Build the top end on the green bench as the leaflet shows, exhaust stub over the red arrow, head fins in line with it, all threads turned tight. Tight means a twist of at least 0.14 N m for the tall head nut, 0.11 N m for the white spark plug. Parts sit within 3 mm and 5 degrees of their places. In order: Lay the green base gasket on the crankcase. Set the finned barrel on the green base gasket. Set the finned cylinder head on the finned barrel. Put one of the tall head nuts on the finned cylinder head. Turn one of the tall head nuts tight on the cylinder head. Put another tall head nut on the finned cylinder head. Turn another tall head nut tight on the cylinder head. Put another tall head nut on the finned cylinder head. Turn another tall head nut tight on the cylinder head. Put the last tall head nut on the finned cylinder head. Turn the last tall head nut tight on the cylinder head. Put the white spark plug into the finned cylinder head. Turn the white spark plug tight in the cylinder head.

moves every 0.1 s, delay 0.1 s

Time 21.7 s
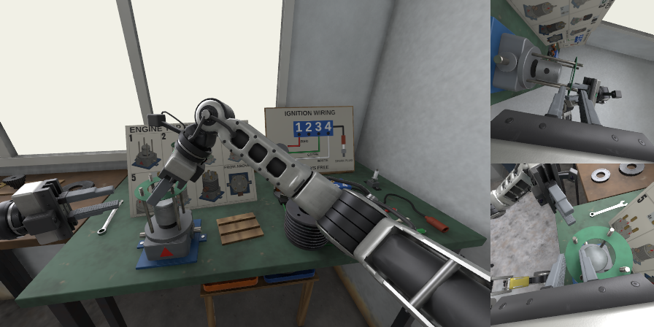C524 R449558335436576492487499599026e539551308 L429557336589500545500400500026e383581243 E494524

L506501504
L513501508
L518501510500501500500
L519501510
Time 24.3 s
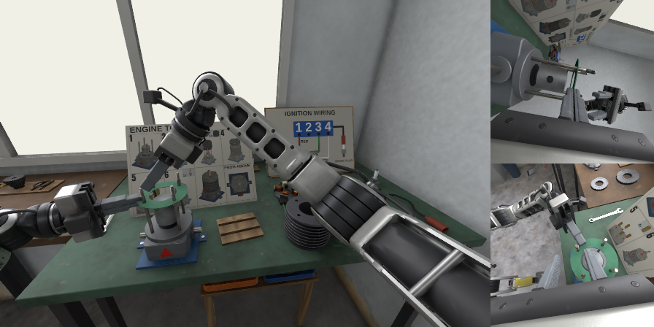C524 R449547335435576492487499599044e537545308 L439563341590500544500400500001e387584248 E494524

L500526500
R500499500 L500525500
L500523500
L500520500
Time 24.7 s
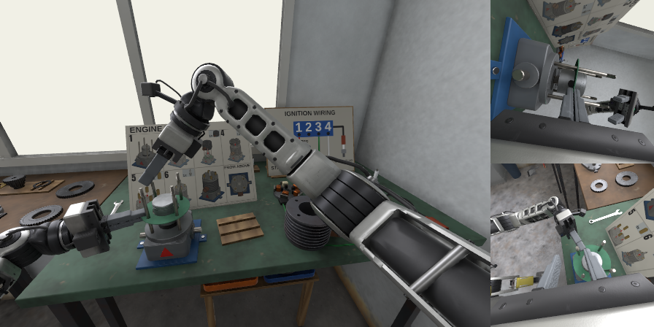C524 R449545335436576492487499599044e536542308 L439574341590500544500400500001e390588246 E494524

L500515500
L500509500
L500504500
hold
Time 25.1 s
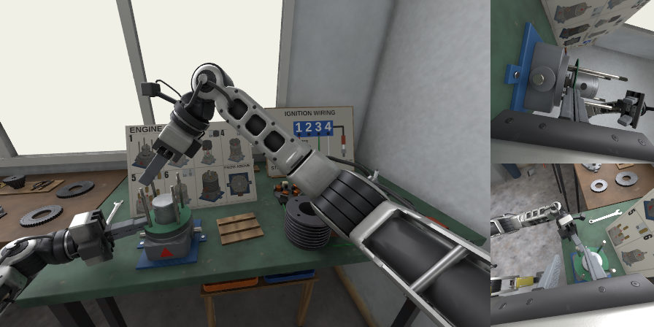C524 R449545335436576492487499599044e536542308 L439580341590500544500400500001e392590245 E494524

hold
R502496501 L500500500500500500512
R506493502500501500512 L498500499
R518496505501503500500 L491499496
R530503509502506501500 L482499491
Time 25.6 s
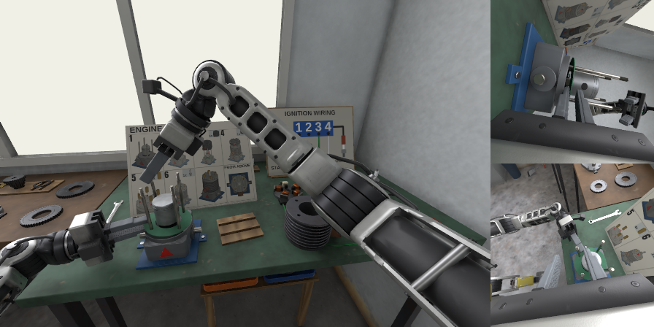C524 R450543335436576492487499599053e537541309 L439580341590500544500400500013e392590245 E494524

R542509514502509501500 L472499486e492497487
R549511516502510500500 L467500483e491496485
R553512516501509498500 L472500485e492495488
R554513515500509498500 L481500490e495496492
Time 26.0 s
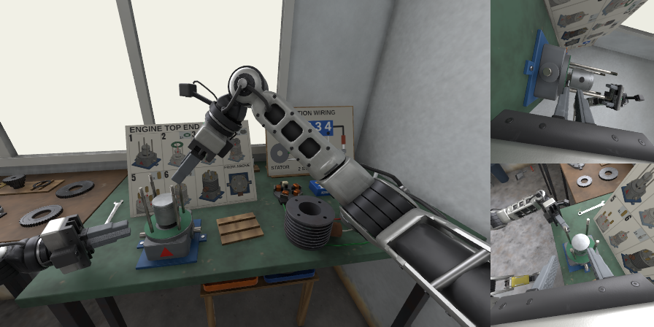C524 R466546341435576502499496600056e552548310 L428579336590500544500400500013e388588240 E494524

R554514516498509497500 L491500496
R555514516497509496500
R554513515497509496500 L500500500
R554513514497509497500
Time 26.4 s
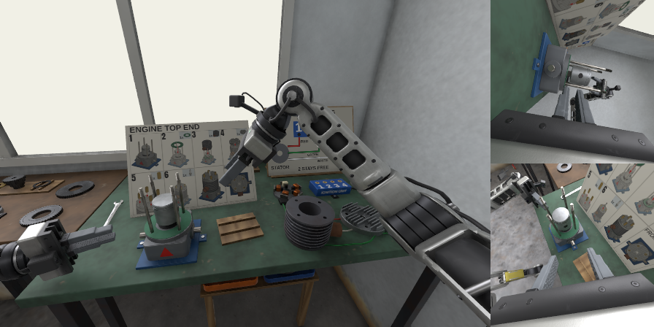C524 R490551347439578510512497599056e569552307 L423580333590500544500400500013e387587238 E494524

R554513515498508497500e530507488
R554513516498508498500e528507487
R554513516498509498500
R554512515499510498500
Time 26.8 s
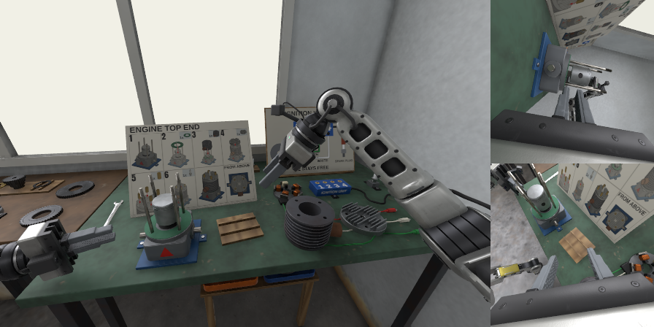C524 R513557353443581515525500597056e582556302 L423580333590500544500400500013e387587238 E494524

R552512515500510499500
R549511514500509499500
R542510512500507499500
R532508510500505500500
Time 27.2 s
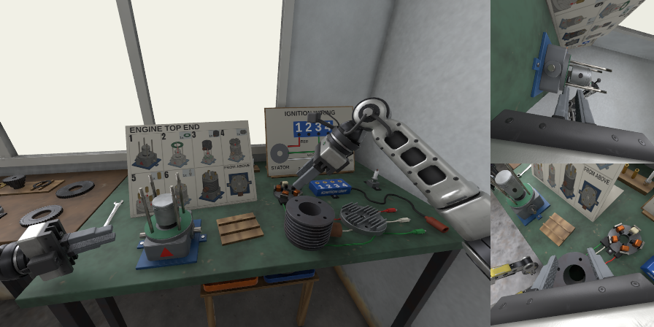C524 R535562360447582522538501592056e594557295 L423580333590500544500400500013e387587238 E494524

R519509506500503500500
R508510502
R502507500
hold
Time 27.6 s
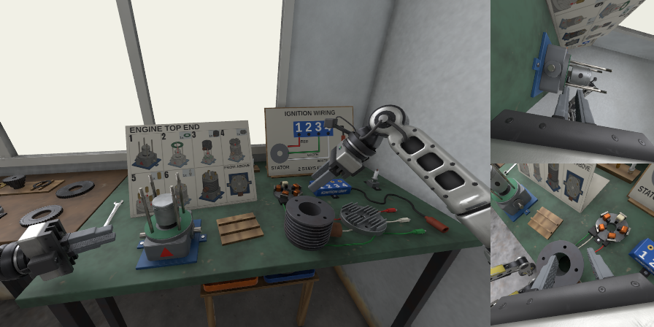C524 R544566362448582524543501590056e598557292 L423580333590500544500400500013e387587238 E494524

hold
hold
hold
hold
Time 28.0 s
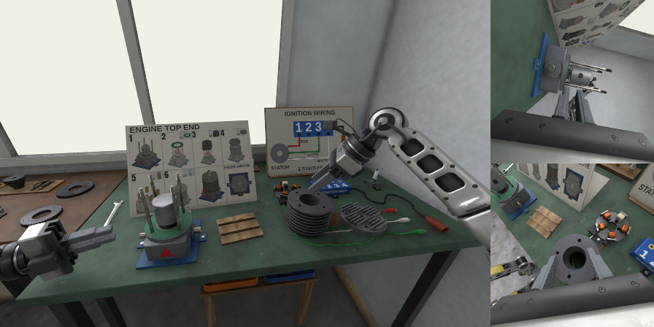C524 R545567362448582524543500590056e598558292 L423580333590500544500400500013e387587238 E494524

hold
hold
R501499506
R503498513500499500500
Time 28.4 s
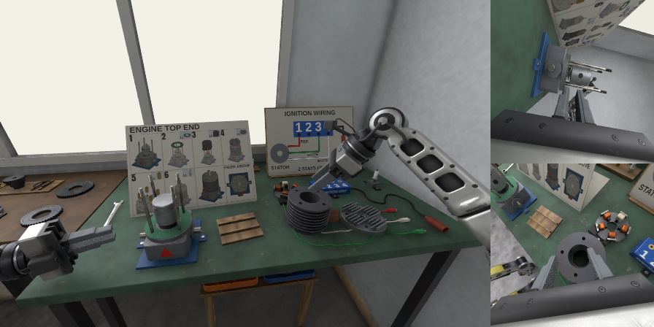C524 R544567362448582524543500590056e598558292 L423580333590500544500400500013e387587238 E494524

R505497522500497500500
R506495527501496500500
R505496525501496500500
R504498519
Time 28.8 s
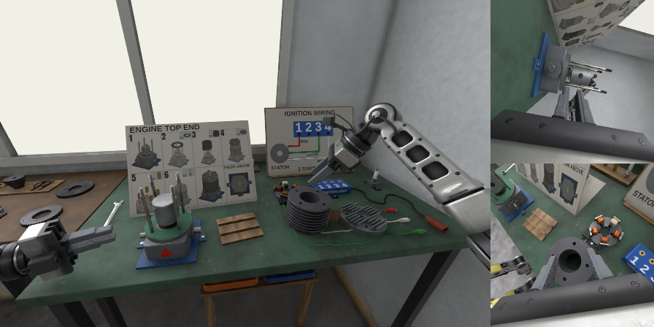C524 R546565370447582522539500592056e592554297 L423580333590500544500400500013e387587238 E494524

R503503511500499500500
R501507505
hold
R500502500
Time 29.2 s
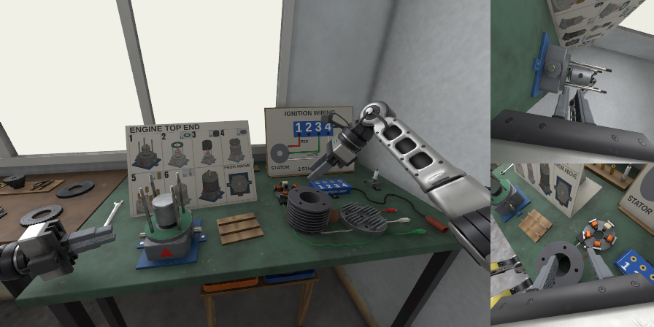C524 R547566376446582521537500593056e588551300 L423580333590500544500400500013e387587238 E494524

hold
hold
R501507500
R501514500
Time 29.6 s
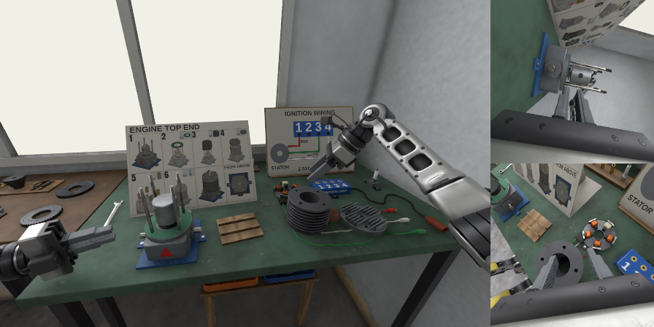C524 R547567376446582521537500593056e589551300 L423580333590500544500400500013e387587238 E494524

R501520500
R500522500
R500523500
R500522500
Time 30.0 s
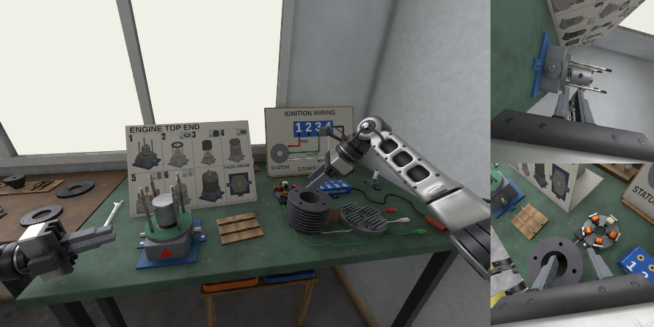C524 R548575376446582521537500593056e589555298 L423580333590500544500400500013e387587238 E494524

R500517500
R500512500
R500507500
hold
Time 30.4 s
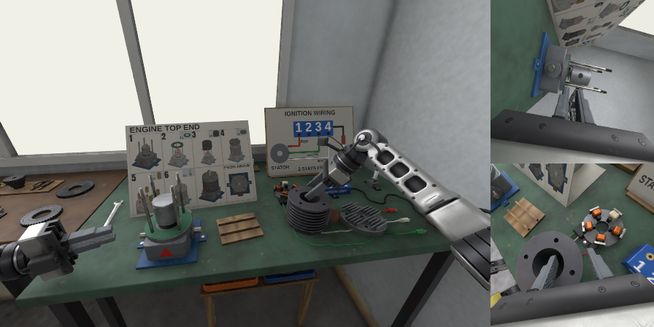C524 R548582376446582521537500593056e590559297 L423580333590500544500400500013e387587238 E494524

hold
R500499500500500499460
R500499500500500499460
R500500500500500500460
